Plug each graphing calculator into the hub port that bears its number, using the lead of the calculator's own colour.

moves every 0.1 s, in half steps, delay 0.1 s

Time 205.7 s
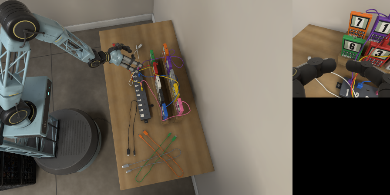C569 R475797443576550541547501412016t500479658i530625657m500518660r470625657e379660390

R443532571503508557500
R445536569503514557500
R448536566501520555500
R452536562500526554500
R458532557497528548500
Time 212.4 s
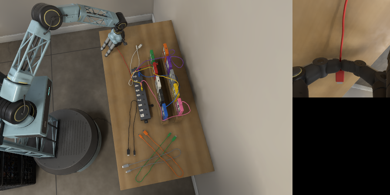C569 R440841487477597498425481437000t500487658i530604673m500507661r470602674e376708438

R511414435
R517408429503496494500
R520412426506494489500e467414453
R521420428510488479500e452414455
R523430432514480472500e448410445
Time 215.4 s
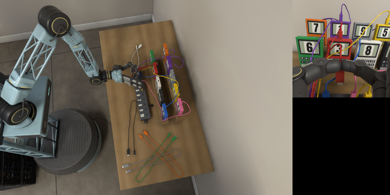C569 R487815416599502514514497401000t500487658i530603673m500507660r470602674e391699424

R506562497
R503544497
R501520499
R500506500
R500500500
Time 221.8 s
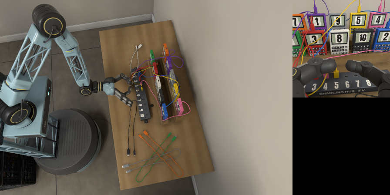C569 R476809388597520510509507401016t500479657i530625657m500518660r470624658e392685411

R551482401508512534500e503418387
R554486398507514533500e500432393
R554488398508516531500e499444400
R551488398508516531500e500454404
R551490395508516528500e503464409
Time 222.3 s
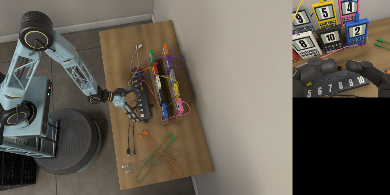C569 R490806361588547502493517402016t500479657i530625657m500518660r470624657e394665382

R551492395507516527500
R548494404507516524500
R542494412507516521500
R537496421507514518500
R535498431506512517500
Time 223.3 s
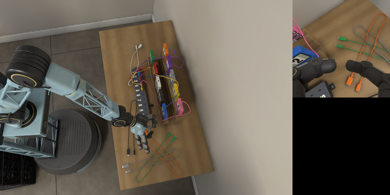C569 R511804316563577491461521410016t500479657i530625657m500518660r470624657e400659339

R528500449506508511500
R534502443506510514500
R540506435507512518500e524528422
R544510431507514521500
R552514425507516524500
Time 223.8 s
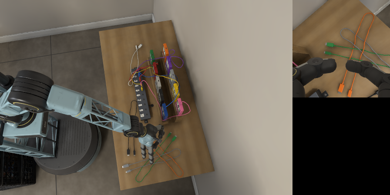C569 R520806299549587490448519417016t500479657i530625657m500518660r470624657e406666316

R559520418504518527500
R559526424503518528500
R558528434501518527500
R555532442500516523500
R551536452499514521500
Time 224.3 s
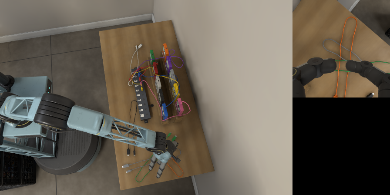C569 R533811280526596488433509426016t500479657i530625657m500518660r470624657e420683307

R548540458497514520500
R547544465497512514500
R544552473496508510500
R540554475496508510500
R538558482497506506500
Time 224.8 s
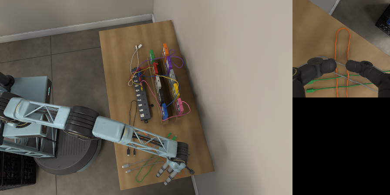C569 R545823269508599485425496434016t500479657i530625657m500518660r470624657e436711306

R537564486499502501500
R530558493
R521548499
R511528500
R504510501
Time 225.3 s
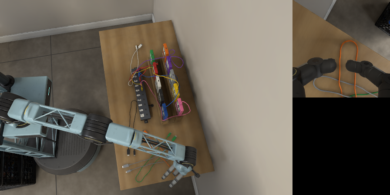C569 R554838266504599484423493436016t500479657i530625657m500518660r470624657e444736305

hold
hold
hold
R494520494500506500500
R490540490500510500500
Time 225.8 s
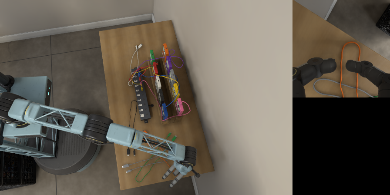C569 R554839267505599484423493436016t500479657i530625657m500518660r470624657e444737305

R492546492
R497534497
R499526501
R499522501
R500514500
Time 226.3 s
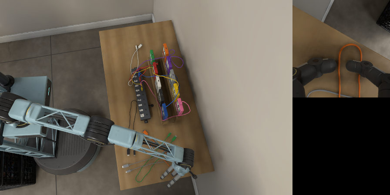C569 R553849265504599484421493440016t500479657i530625657m500518660r470624657e445743305

R500510500t500500501
hold
hold
hold
Rt500502502m500497500
Rt500503502m500495500
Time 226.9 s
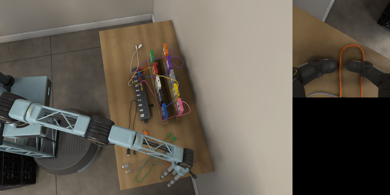C569 R553850265504599484421494440015t500480656i530625657m500518660r470624657e445744305

hold
Rt500503501m500495500
Rt500503501m500495500
Rm500495500
Rt500503501m500495500
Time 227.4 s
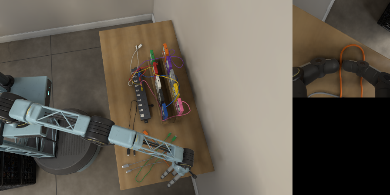C569 R553850266504599484421494440003t500485657i530625657m500511660r470624657e445744305

Rt500503501
Rt500503501
Rt500503501m500496500
Rt500503501m500495500
Rt500504501
R499510499t500501499i500499501m500497498r500499500
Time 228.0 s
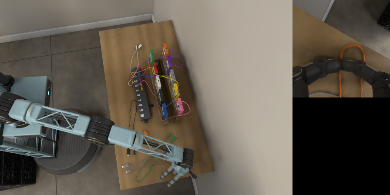C569 R553850265504599484421493440000t500488658i530625657m500507661r470624657e445744305

Rt500503498i500495504m500493496r500496503
Rt500505497i500493506m500490494r500493506
Ri500492506r500492506
R499506499i500492506r500492506
R499500499i500492506r500492506
R499494499i500492505r500492505
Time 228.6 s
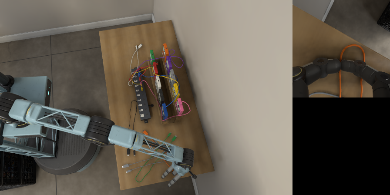C569 R553850265504599484421493440000t500488657i530616664m500507660r470615664e445744305

R500488500i500492505r500492505
R500478500i500492505r500492505
R500468500i500492505r500492505
R500470500t500504498i500492505m500493496r500492505
R500486500t500502499i500495502m500495497r500492504
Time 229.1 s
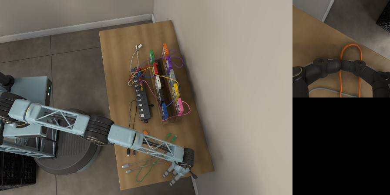C569 R553846265504599483421493440000t500488658i530603672m500507661r470605671e444740305

Ri500500499r500498501
Ri500503498r500502499
Ri500505498r500505498
R506496494503500497500i500504498r500504498
R514490483504500493500
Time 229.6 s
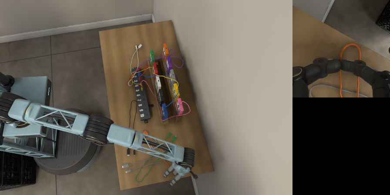C569 R553844265504599483421493440000t500488658i530602673m500507661r470602673e444739305

R521484470506500486500i500501499r500501499
R527480465507500479500r500501499
R531474460500502475500t500503499
R533472462489502475500i500499501m500494496r500499501
R531474469476504479500t500504498i500496502m500493496r500496502
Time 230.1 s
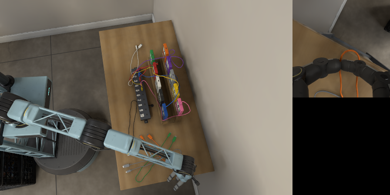C569 R559839257518597486420506440000t500488658i530604671m500507661r470604672e442736299

R528474472463506483500i500494503m500492495r500493503e507470552
R525470475458506489500t500505498i500494503m500491495r500494503
R524462476455506494500t500505497i500495503m500490494r500496502
R524448479462506499500i500496502r500497502
R523430483476506501500
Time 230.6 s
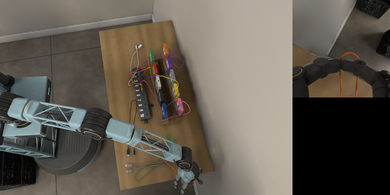C569 R567831248529586457418498442000t500488658i530598675m500507661r470597675e444731311

R516418484m500491495r500498501
R508416489t500504498i500499500m500492496
R506414494497500500500t500503498m500493496
R503412497t500502499i500503499m500495497r500503499
R500414500i500506497r500506497
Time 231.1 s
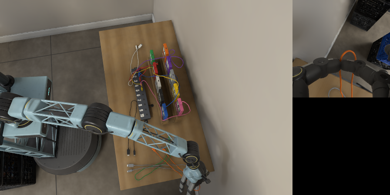C569 R570810245527581447417492445000t500488658i530594676m500507661r470595676e444728315

R499412501i500507497r500507496
R497414503i500506497r500506497
R497414506i500504498r500504498
R494416508i500503498r500503499
R492414511r500501499
